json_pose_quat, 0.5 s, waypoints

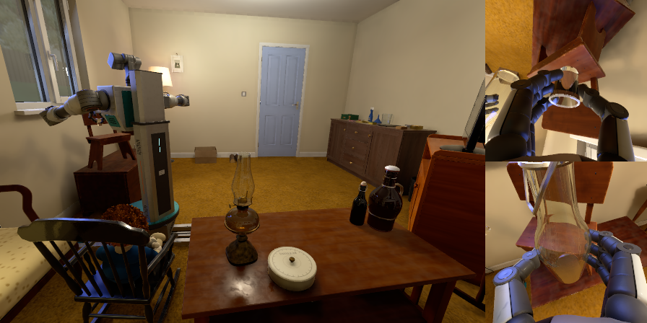R 621 -306 466, 83 33 -46, 37 -93 -1, 65, tips 0 -44 145, 23 37 147, 0 39 147, -23 38 147. L 630 -50 458, 37 -37 -85, 58 81 -10, 33, tips 0 26 145, 23 -13 146, 0 -25 146, -23 -19 146. Base. Camera -1352 925 652, 48 -83 -28, -86 -51 2
{"right": {"position": [0.621, -0.306, 0.466], "rotation": [0.100, -0.840, -0.158, -0.510], "gripper": 0.065, "thumb": [0.000, -0.044, 0.145], "index": [0.023, 0.037, 0.147], "middle": [0.000, 0.039, 0.147], "ring": [-0.023, 0.038, 0.147]}, "left": {"position": [0.630, -0.050, 0.458], "rotation": [0.239, 0.283, 0.920, -0.128], "gripper": 0.033, "thumb": [0.000, 0.026, 0.145], "index": [0.023, -0.013, 0.146], "middle": [0.000, -0.025, 0.146], "ring": [-0.023, -0.019, 0.146]}, "base": [0.000, 0.000, 0.000]}

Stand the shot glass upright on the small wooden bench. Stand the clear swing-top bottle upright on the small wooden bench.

{"right": {"position": [0.747, -0.288, 0.440], "rotation": [0.096, -0.838, -0.156, -0.513], "gripper": 0.050, "thumb": [0.000, -0.018, 0.141], "index": [0.023, 0.023, 0.145], "middle": [0.000, 0.025, 0.145], "ring": [-0.023, 0.023, 0.144]}, "left": {"position": [0.726, -0.097, 0.389], "rotation": [0.228, 0.185, 0.951, -0.095], "gripper": 0.019, "thumb": [0.000, 0.004, 0.137], "index": [0.023, -0.004, 0.142], "middle": [0.000, -0.009, 0.140], "ring": [-0.023, -0.010, 0.143]}}
